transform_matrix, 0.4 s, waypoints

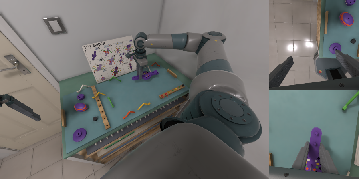R 519 -424 903, 1 -1 -100, 95 -30 1, 29. L 476 214 1033, 0 0 -100, 0 -100 0, 128. Base. Head -39 49. Camera 115 -50 1383, 51 -41 -76, -63 -78 0
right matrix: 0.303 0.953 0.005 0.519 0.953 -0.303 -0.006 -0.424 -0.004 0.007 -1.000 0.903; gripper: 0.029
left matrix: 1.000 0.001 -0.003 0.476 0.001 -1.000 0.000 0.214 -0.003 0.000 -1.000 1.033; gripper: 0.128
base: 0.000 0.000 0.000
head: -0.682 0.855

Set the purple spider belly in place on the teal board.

right matrix: 0.158 0.987 0.000 0.499 0.987 -0.158 -0.002 -0.335 -0.002 0.001 -1.000 0.875; gripper: 0.000
left matrix: 1.000 0.001 -0.003 0.476 0.001 -1.000 -0.001 0.214 -0.003 0.001 -1.000 1.033
head: -0.679 0.856
